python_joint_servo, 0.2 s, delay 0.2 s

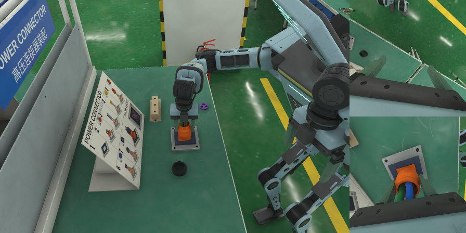R joints 100 45 -68 100 -102 101 166, 525 -250 66, 0 0 -100, -91 41 0, 57. L joints 153 48 -83 100 -60 115 -120, 430 257 375, 0 0 -100, 0 100 0, 110. Torso joints 368. Base. Camera 866 545 898, -26 -70 -66, -92 38 -3
right.servo_j([1.749, 0.789, -1.178, 1.754, -1.780, 1.755, 2.895])
right.gripper.move(0.057)
left.servo_j([2.675, 0.837, -1.455, 1.745, -1.048, 2.015, -2.088])
left.gripper.move(0.110)
torso.move(0.368)
base.move(0.000, 0.000, 0.000)

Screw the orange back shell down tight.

right.servo_j([1.761, 0.793, -1.194, 1.757, -1.779, 1.743, 2.525])
right.gripper.move(0.072)
